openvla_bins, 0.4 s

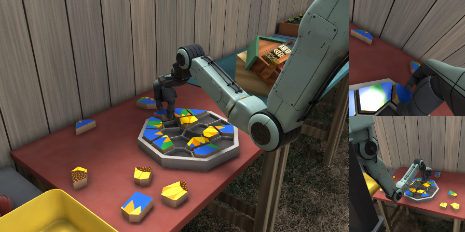R -34 -19 1187, 0 88 47, -55 -39 74, 20, tips 20 28 149, 20 81 150, 9 54 76, -13 52 67. Base. Camera 606, 0 -88 -47

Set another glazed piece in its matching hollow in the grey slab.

128 134 131 128 128 128 11 128 128 128 128 128 128 128 128 128 128 128 128 128 128 128
